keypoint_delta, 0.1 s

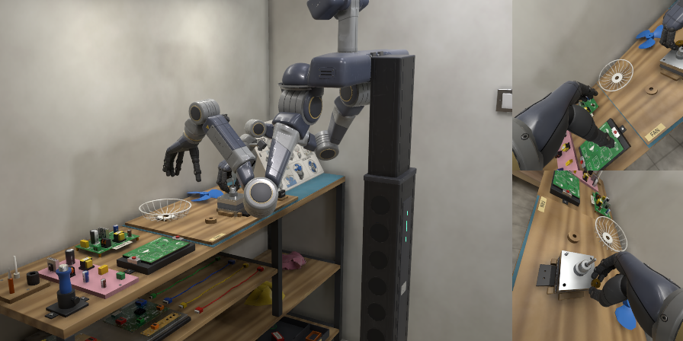R -99 567 1990, 1 100 2, -88 2 -47, 16, tips 16 32 123, 24 63 125, 6 64 125, -9 40 60, -21 40 54. L -221 435 1691, 0 100 0, 71 0 -70, 96, tips 15 9 124, 21 -102 125, 4 -102 125, -12 -103 122, -27 -100 105. Base. Camera 1476, 0 24 97, 100 2 0

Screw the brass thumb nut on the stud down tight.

R501499502483500507511499489t500501500i500500500l500500500 L500500500497500504503500497t500500500i500499500m500500500r500500500l500498500 B500500500
